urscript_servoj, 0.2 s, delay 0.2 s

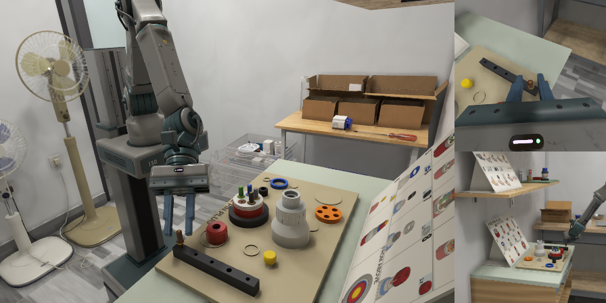R joints 24 37 2 109 -121 25 -41, 626 -312 78, 51 -58 -63, -75 -66 0, 26. Torso joints 534. Camera 980 -554 394, -63 68 -38, 75 66 -6
servoj([0.4145, 0.6425, 0.0404, 1.8961, -2.1049, 0.4359, -0.7080])
rq_move(194)
set_torso([0.534])

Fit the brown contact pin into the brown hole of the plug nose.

rq_move(240)
